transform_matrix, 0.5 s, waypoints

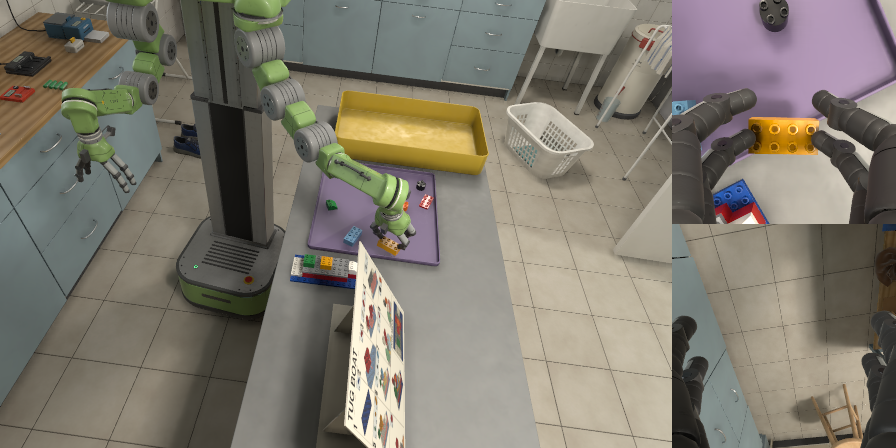R 428 -166 107, 0 0 -100, 0 100 0, 126, tips 18 -74 147, 18 74 147, -18 74 147, -18 -74 147. L 363 697 84, -35 14 -93, 36 93 0, 41, tips 18 28 147, 18 -29 146, -18 -32 147, -18 32 147. Base. Camera 1301 673 1044, -69 -11 -71, -24 97 8
right matrix: -1.000 0.000 -0.003 0.428 0.000 1.000 -0.001 -0.166 0.003 -0.001 -1.000 0.107; gripper: 0.126; thumb: 0.018 -0.074 0.147; index: 0.018 0.074 0.147; middle: -0.018 0.074 0.147; ring: -0.018 -0.074 0.147
left matrix: -0.865 0.359 -0.350 0.363 0.331 0.933 0.138 0.697 0.377 0.004 -0.926 0.084; gripper: 0.041; thumb: 0.018 0.028 0.147; index: 0.018 -0.029 0.146; middle: -0.018 -0.032 0.147; ring: -0.018 0.032 0.147
base: 0.000 0.000 0.000

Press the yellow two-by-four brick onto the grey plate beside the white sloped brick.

right matrix: -1.000 0.000 -0.001 0.428 0.000 1.000 0.000 -0.166 0.001 0.000 -1.000 0.107
left matrix: -0.855 -0.390 -0.342 0.401 -0.362 0.921 -0.144 0.637 0.371 0.000 -0.929 0.094; thumb: 0.018 0.029 0.147; index: 0.018 -0.028 0.146; middle: -0.018 -0.017 0.143; ring: -0.018 0.017 0.143
base: -0.001 0.000 0.000
